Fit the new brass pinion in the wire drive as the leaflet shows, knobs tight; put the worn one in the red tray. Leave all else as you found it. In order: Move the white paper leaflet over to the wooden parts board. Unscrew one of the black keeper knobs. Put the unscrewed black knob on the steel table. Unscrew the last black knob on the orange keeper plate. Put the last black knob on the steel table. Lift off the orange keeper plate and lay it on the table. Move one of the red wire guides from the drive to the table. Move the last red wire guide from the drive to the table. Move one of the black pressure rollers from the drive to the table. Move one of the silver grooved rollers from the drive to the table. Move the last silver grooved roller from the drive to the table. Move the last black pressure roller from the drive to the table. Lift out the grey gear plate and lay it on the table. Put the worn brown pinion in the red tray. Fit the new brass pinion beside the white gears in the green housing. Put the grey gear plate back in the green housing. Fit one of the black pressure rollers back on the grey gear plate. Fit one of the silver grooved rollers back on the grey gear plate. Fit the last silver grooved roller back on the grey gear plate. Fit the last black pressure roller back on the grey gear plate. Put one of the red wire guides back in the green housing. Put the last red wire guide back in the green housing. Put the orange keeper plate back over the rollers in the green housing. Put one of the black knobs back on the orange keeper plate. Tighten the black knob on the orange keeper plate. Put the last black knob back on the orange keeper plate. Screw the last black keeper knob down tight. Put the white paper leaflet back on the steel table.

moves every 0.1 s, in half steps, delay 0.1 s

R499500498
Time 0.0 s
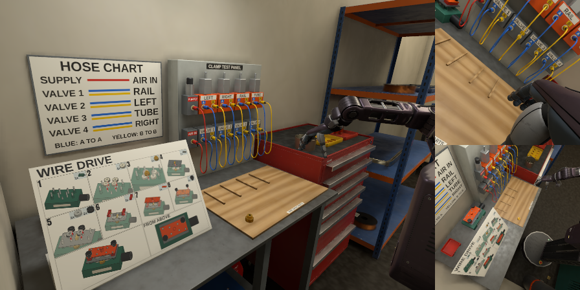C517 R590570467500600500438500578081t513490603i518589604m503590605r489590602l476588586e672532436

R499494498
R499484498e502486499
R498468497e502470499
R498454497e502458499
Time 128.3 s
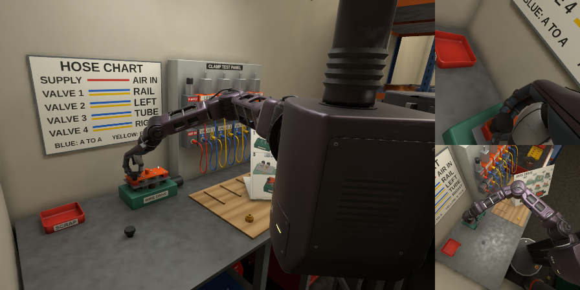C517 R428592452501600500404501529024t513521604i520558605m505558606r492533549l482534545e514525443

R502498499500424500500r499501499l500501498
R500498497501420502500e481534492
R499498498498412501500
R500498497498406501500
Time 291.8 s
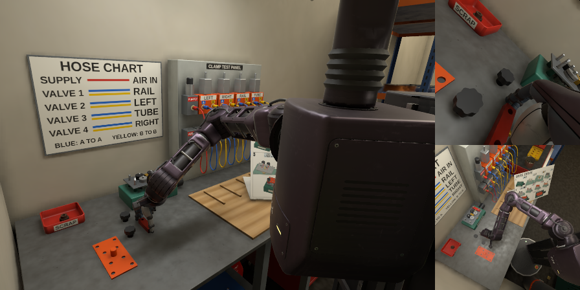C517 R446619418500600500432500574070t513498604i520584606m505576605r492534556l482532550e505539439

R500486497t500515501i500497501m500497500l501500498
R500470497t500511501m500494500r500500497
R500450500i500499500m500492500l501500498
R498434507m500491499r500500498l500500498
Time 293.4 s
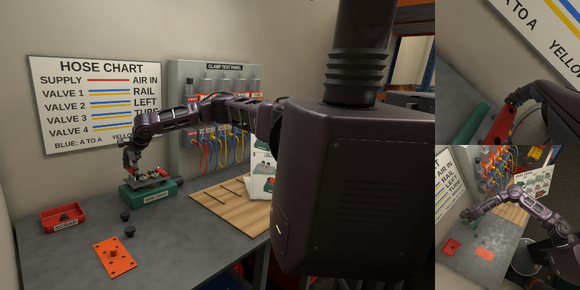C517 R425589455500600499434501575065t513502605i519581606m505578605r491534548l482534543e507528441

R498512504
hold
hold
hold
hold
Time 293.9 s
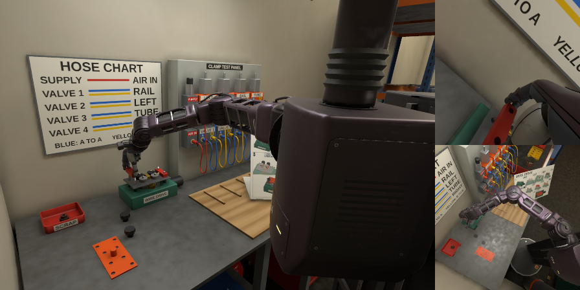C517 R424591457500600500434500575065t513502605i519581606m505578605r491534548l482534543e506530440

hold
R503500498500498500500
R503500498500494500500
R503498498500492500500
R503498498500490500500
R503502498
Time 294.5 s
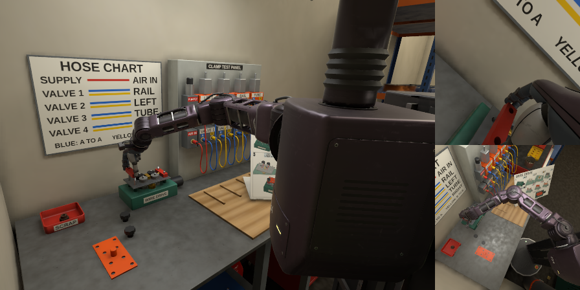C517 R424592457500600500431500573065t513502605i519581606m505578605r491534548l482534543e506530440

R503506498
R503508498
R503510498
R500510497
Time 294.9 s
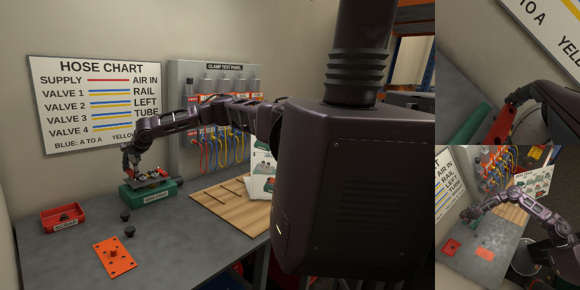C517 R424593457500600500429500571065t513502605i519581606m505578605r491534548l482534543e507530441

R500510497
R500508497
R502510499
R502510499
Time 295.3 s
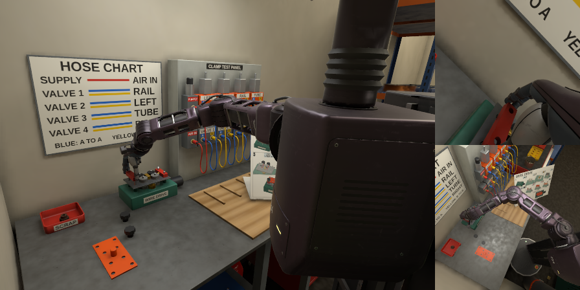C517 R424595457500600500429500571065t513502605i519581606m505578605r491534548l482534543e506531440

R502508499
R500508497e493496498
R500510497
R500510497
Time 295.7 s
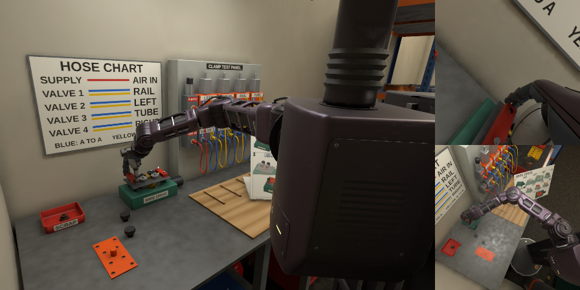C517 R424597457500600500429500571065t513502605i519581606m505578605r491534548l482534543e506531440

R503510498
R503508498
R502508499
hold
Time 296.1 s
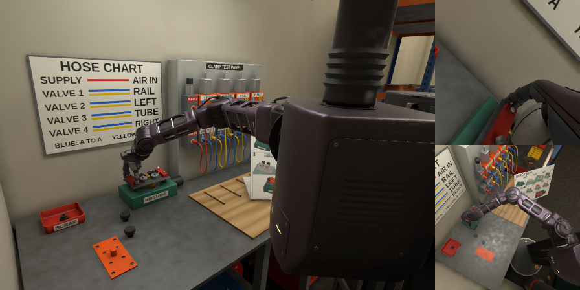C517 R424600457500600500429500571065t513502605i519581606m505578605r491534548l482534543e505532440

R502502499
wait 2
Rt499505500m500496500
R502502499500498500500t500501500m500499500
Rt500498500i500502500m500502500
R502500499t500497500i500504499m500504500
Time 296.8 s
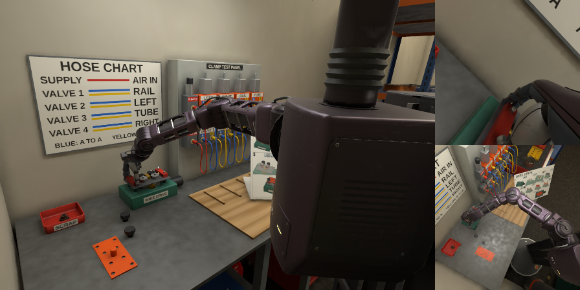C517 R424600457500600500429500570066t513501605i519581606m505578605r491534548l482534543e505532440

R502492499m500503500
R500482497i500499500
R502472496t500497500m500502500r500499502l500499503
R502470496t500497500i500498500r500499505
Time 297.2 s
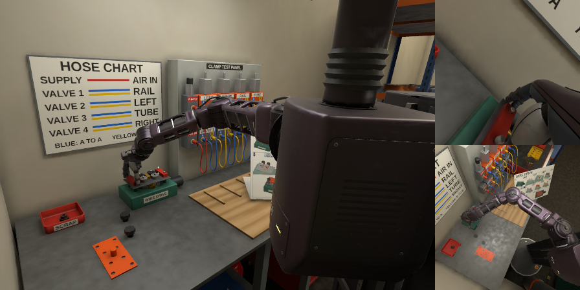C517 R424599457500600500429500570072t513499604i519584606m505582605r491534548l482534543e505531440

Rt500497500l500501504
R500492497i500501499l500500504
Rr500500502
Rr500500502
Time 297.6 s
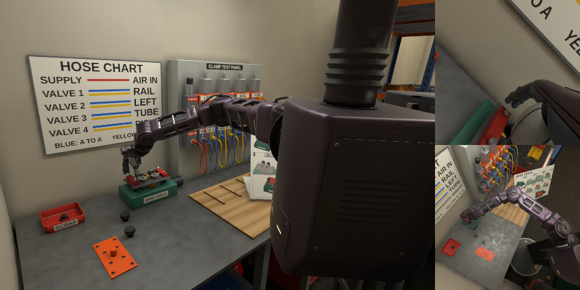C517 R424595457500600500429500570075t512495604i519582606m505583605r491533553l482534548e506530440

hold
R500500497500498500500t500512500i500488500m500488500r500501502l501500501
R500504497500494500500i500487500
R502496493500488500500t500511500i500488500m500488500
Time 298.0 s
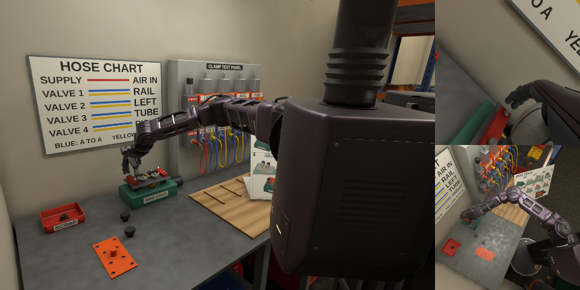C517 R424596457500600500428500569065t513500605i519577605m505578605r491534555l482533550e506530440

R504478482500482500500t500510500i500488500m500488500
R507466460500474500500t500511500i500489500m500488500
R510472433500466500500t500511500i500495500m500495500
R514486408500454500500t500503500i500496500m500495500
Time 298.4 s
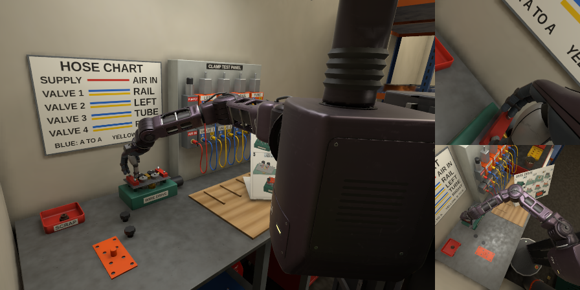C517 R425592452500600500419500558037t512513605i519563605m505563605r492534556l482533550e509529442

R515502389500442500500t500503500m500498500
R518516380500432500500t500503499i500497499m500496499r500500499
R517526378500428500500t500501500i500499500m500499500r500499500e501498502
R517530378499426498500t500501500
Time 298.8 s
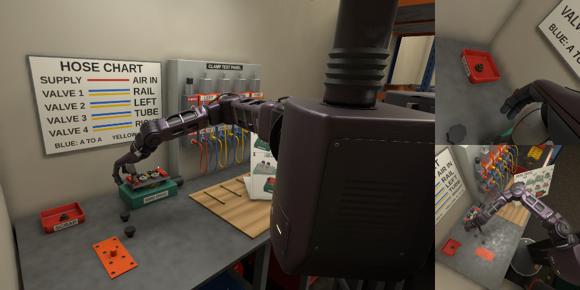C517 R428593430500600501402500522029t513518604i519560605m505560605r492534555l482533550e513529443

R517532378499426498500
R518534377499426498500
R517536378498430501500r500501500
R516536384498436501500
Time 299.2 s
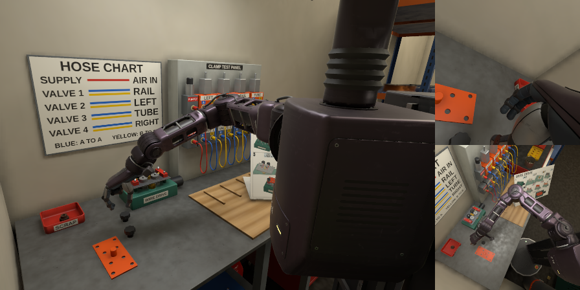C517 R431599407500600501404500472029t513518605i519560605m505560605r492533556l482533550e510530442

R514538395499446498500
R511540417499458498500
R509546441500468500500e464514479
R507542465498478501500e472510483
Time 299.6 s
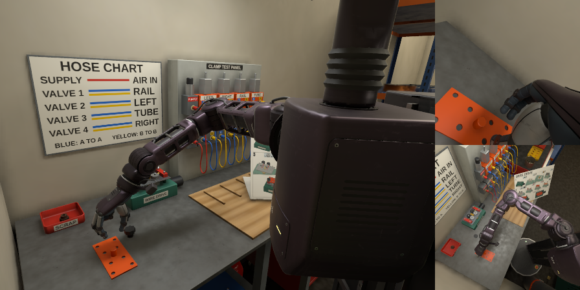C517 R433607388500600500419500441029t512518605i519560605m505560605r492534556l482533550e501533438

R502534483498488501500e484510489
R502520493500494500500
hold
R502502499
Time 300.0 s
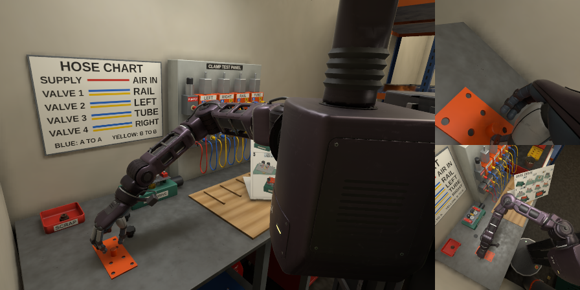C517 R434613385500600500424500435029t513518605i519560605m505560605r492534556l482533550e497535435

R502500499
hold
R502500499t500506500i500495500m500495500
R502508499500498500500
R502518499500496500500t500506500i500495500m500495500
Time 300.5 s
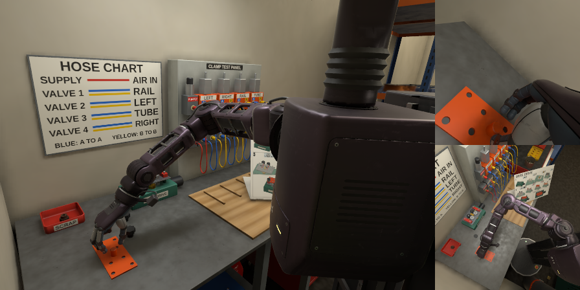C517 R434613386500600500424500435028t513519605i519559605m505559605r492534556l482533550e497535435

R500522497500496500500t500505500i500495500m500495500
R500520497t500505500i500495500m500495500
R502512496t500505500i500495500m500495500
Rt500500499i500494500m500495500
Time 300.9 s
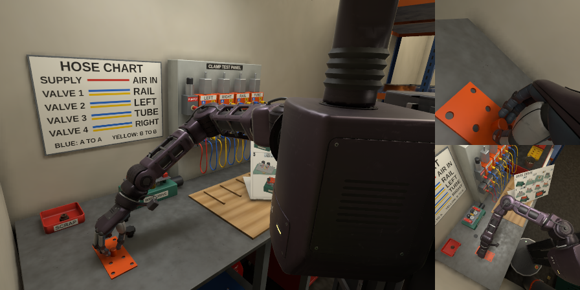C517 R434617386500600500426500433015t513526605i520553606m505553605r492534556l482533550e496537434

Ri500499500m500495500
Rt501505499i500498499m500499499
Rt501512497i500497498m500498498r500500499l500500499
Rt502517496i499495498m500497498r500500497l500500498
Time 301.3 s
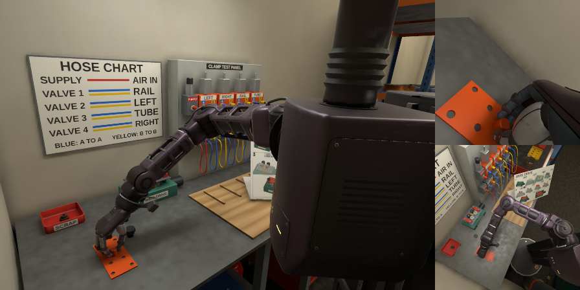C517 R434618385500600500426500433012t512525604i520550606m505548606r492534556l482533550e496537434

Rt501512497
Rt501510497l501500498
Rt501509497m500495498r500500498l501500498
R502496499r500500498
R502484499
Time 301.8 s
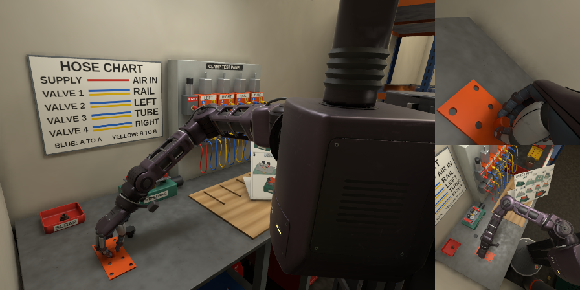C517 R434618385500600500426500433009t513529604i520551605m505550605r492534553l483533548e496537434

R502468499500502500500r500500498l500500498
R502450499500510500500
R502436503500520500500
R501426522500530500500t501511497i499493498r500500498l500500498
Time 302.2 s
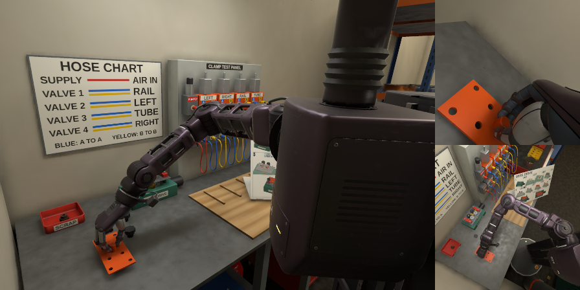C517 R434613386500600500424500435009t513528604i520551605m506550605r492534550l482533546e497535435

R502424543500536500500t501512496m499494497l500501498
R504434572500546500500t501514496i499492498r500501498
R505448594500554500500
R504454609500562500500l500501499
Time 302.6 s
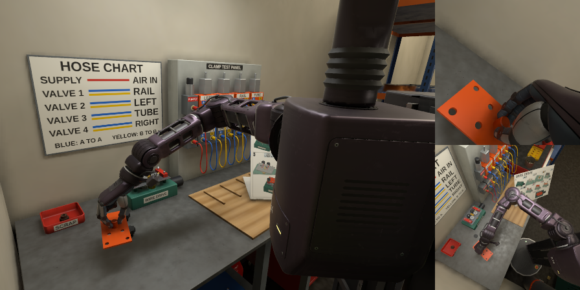C517 R434599394500600500411500455009t513529604i520550606m505549605r492534548l482534544e506530440

R503456615500566500500i498491497r500501499
R503458615502568499500e545486517
R503462615502570499500e536486511
R503470618502570499500
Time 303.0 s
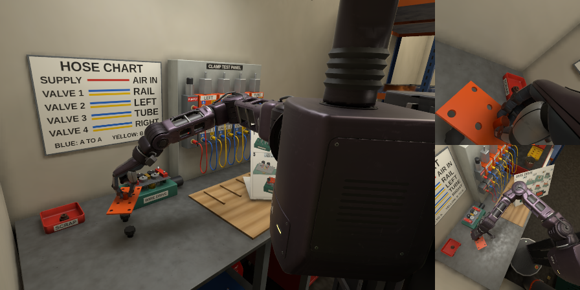C517 R435590417500600500400500498008t512529605i520551606m505549605r492535547l482535543e517528445

R504480619502568499500
R502490620502564499500
R502496620503562500500
R504498612503554500500
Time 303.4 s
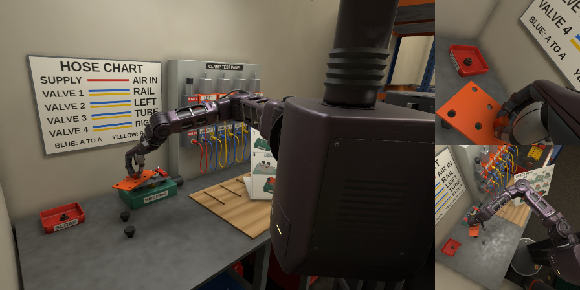C517 R435586441500600499410501543008t512529605i520551606m505549605r492535547l482535543e521527446

R504500599501546502500
R504506582502534499500
R501510562502524499500
R499514538502514499500
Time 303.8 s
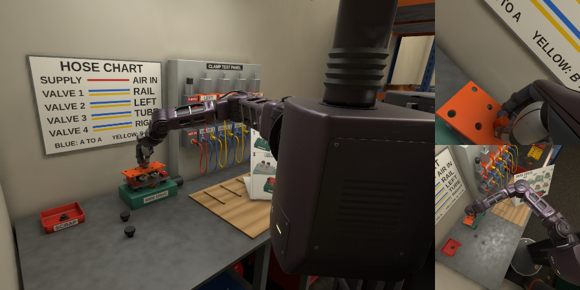C517 R436586459500600499427500568008t512529605i520551606m505549605r492535547l482535543e519528445

R500516520501508502500e489500498
R502512506501504502500e493496500
hold
hold
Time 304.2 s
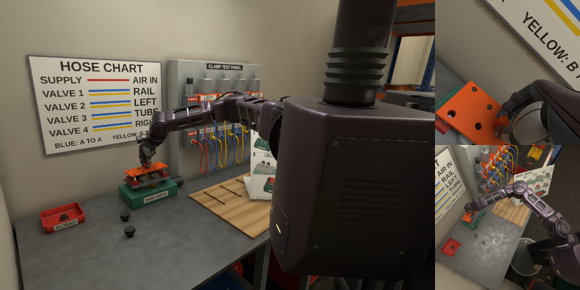C517 R435589467500600500434500575008t512529605i520551606m505549605r492535547l482535543e517528445

hold
hold
R502498496502502499500
R504498495500504500500
R504502495
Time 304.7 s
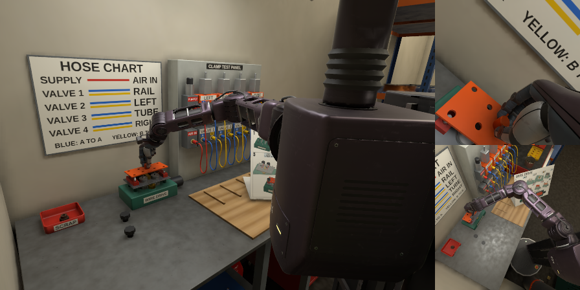C517 R436589467500600500434500575008t512529605i520551606m505549605r492535547l482535543e517528445

R503506498
R502508499t502512496i498490496r499501500
R500508497
R500508497
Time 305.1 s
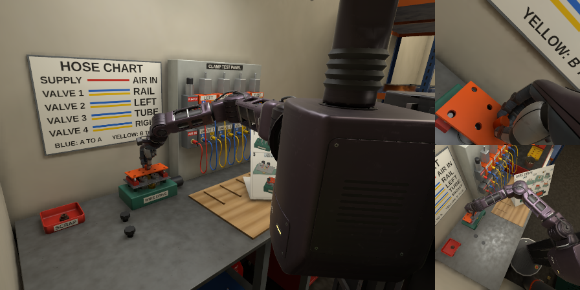C517 R436591467500600500435500576008t512529605i520551606m505549605r492535547l482535543e517528445

R502508496
R503508498
R502508499
R502508499
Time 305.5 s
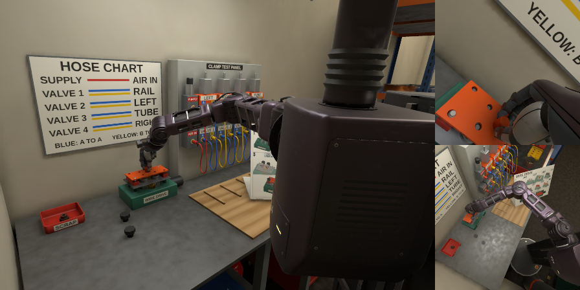C517 R436593467500600500435500576008t512529605i520550605m505549605r491536547l482535543e517529444

R500508497
hold
R502502499
Rt502513495m500496498
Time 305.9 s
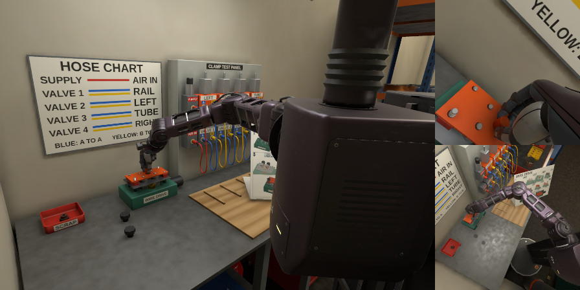C517 R436595467500600500435500576008t512529605i520550605m505549605r491536547l482535543e516529444

hold
hold
R500498497502498499500t501507498i499495498m500498499
Rt500500501i500501500m500500501
R500498497500498500500t500498500i500502500m500502500
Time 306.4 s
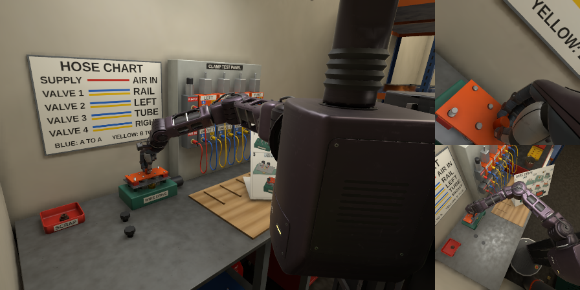C517 R436595467500600500434500576009t512528604i520550605m505549605r491536547l482535543e516529444

R500496497t500496500i500504500m500504500
R502484499t500490500i500510500m500511500r500500501l500500501
R502470496500498500500t500482500i499518500m500521500r500500503l500499504
R499466486500490500500t500485500i500514500m500516500r500499503
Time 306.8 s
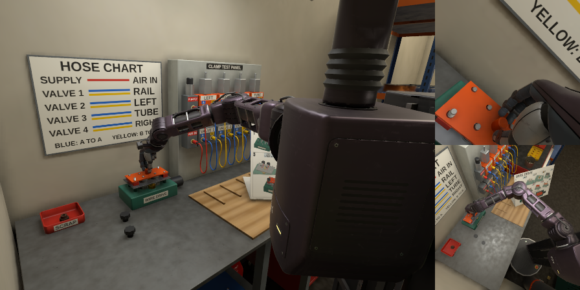C517 R436593467500600500434500575022t512522605i520557606m505556605r491536548l482535543e516529444

R495470469500480500500r500498506
R489480446500462500500t500497499l501498503
R485488426500446500500r500500503l501499503
R483494410500428500500r500500502
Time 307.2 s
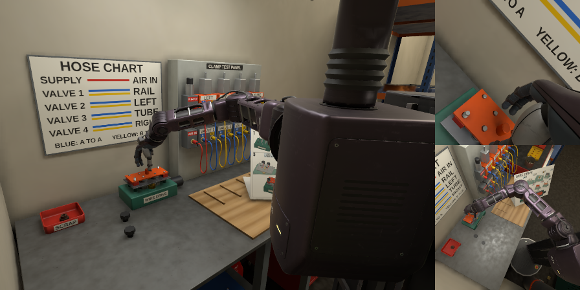C517 R434588460500600500421500562046t512510604i520569605m505569605r491534553l482533548e519528445

R481500404500418500500
R481512404500412500500l500500501
R482526409498410501500r500500501
R482546419498408501500
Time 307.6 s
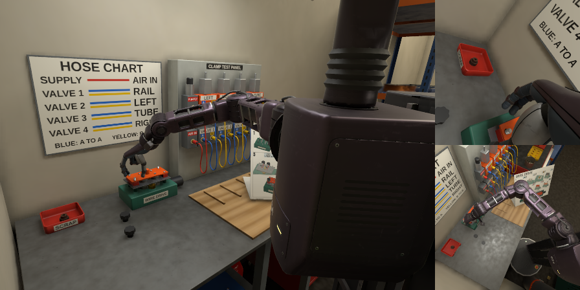C517 R431589442500600501401500511046t512510604i520569605m505569605r491534555l482533549e519528445

R486560431498410501500m501500500
R487570442500418500500e449532478
R490572453498430501500e447540475
R494566465498444501500
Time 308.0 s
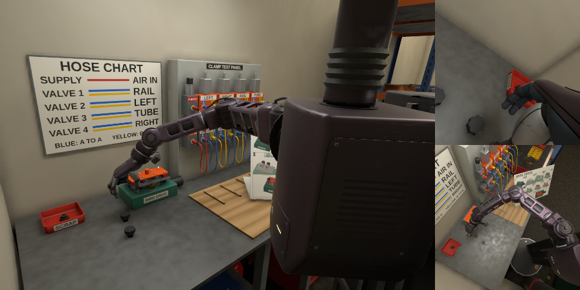C517 R428601429500600500411500454046t512510604i520569605m506569605r491534556l482532550e511533442

R498556477498460501500
R500538487501476502500
R501526494501486502500
hold
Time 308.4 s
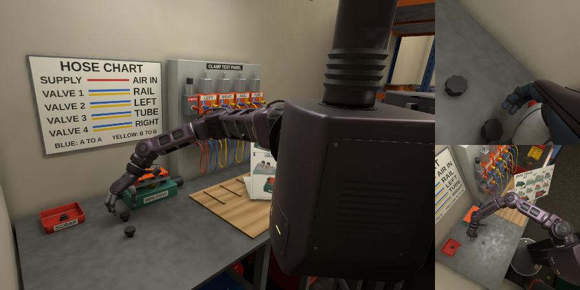C517 R427611425500600500425500434046t512510604i520569605m506569605r491534556l482532550e504540438

R502504499
hold
hold
hold
R502506499t500506500i499495500m500495500
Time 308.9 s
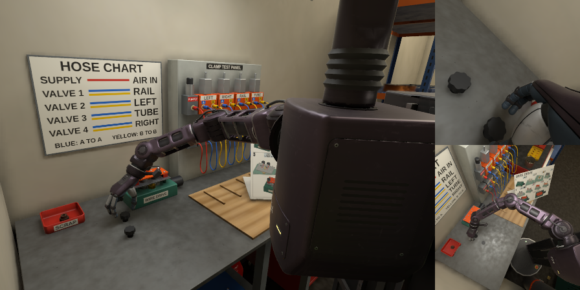C517 R427613425499600500426499433046t512510604i520569605m506569605r491534556l482532550e503542437

R502514499
R502520499i500495500
R500516497t500504500i500495500m500495500
R500510497t500503500i500495500
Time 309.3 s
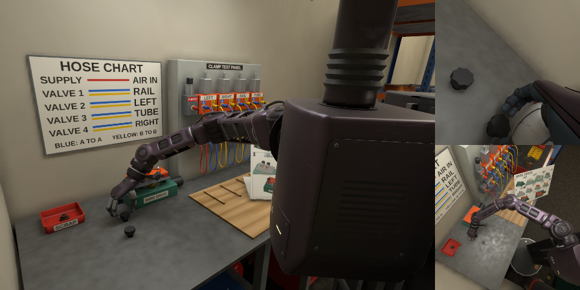C517 R427616425500600500426499433036t512515604i520564605m506564605r491534556l482532550e502543437

Rt500503501i500494500m500496501
Rt500503500i500494500m500496500
R503498498t500504500i500494500m500495500
Rt501500500i500499500m500494500
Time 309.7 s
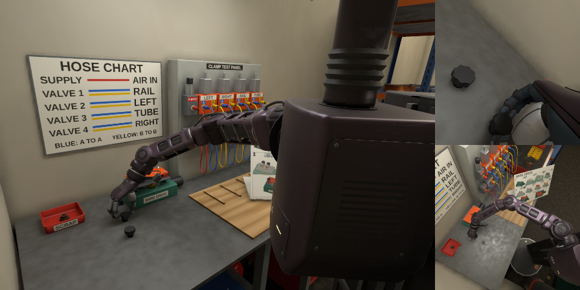C517 R427617425499600500426499433028t512518605i520558606m506559605r491534556l482532550e502544436

Rm500495500
Rt501503499i500497499m500500499
R500496497t500509499i499494499m500499499r500500499l500500499
R500484497r500500497l501500498
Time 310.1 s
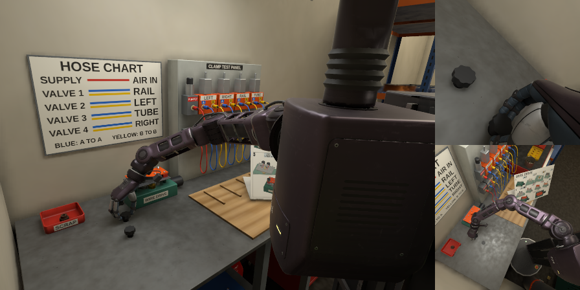C517 R427617425500600500426499433027t513517605i520557606m506556605r491534556l482532550e502544436

R500470497m499498499
R503452500500502500500t500508498m499497499l501501498
R502434503i499494498r500500498l501500498
R502414516500506500500t501509498m500497499r500500498e518456517
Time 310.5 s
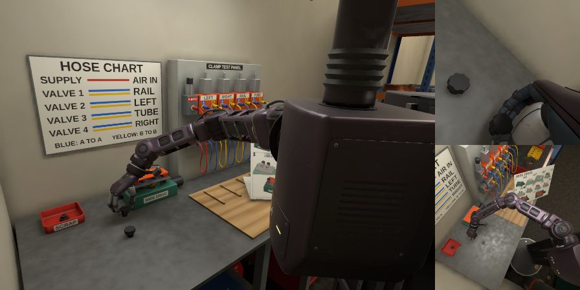C517 R427610426500600500426500433025t512519605i520557606m505557605r491534553l482533547e503541438

R501402532500508500500r500500498l500500498
R503400550500508500500r500500498l500500498
R505412566502508499500t501510498r500500498
R504434579500508500500m500497499r500500498l500501498
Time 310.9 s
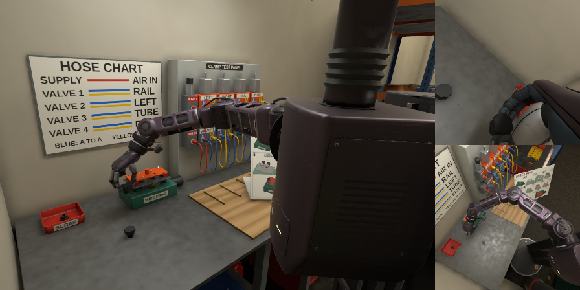C517 R428592433499600500423499437025t512519604i520556605m505556605r492534550l482533545e507533441

R504462582500508500500t501511498i500493499m500496499r500501498
R504490572
R502508556502504499500l500501499
R502518533r500501499
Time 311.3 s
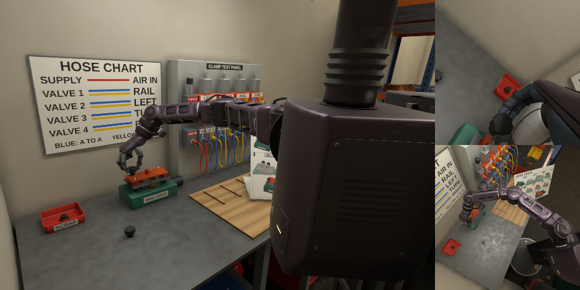C517 R428585449499600500420499440025t512519604i521556606m505556605r492535548l482534543e507531440

R501518514
R502512503
hold
hold
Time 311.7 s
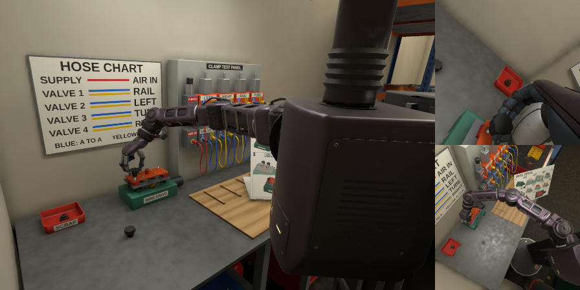C517 R428589452500600500419500441025t512519604i521556606m505556605r492536548l482535543e504534439

hold
hold
hold
R502498496
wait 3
R500498497497500500500
R502498499494500499500
R500500497t502511498i498493498r500501499l500501500
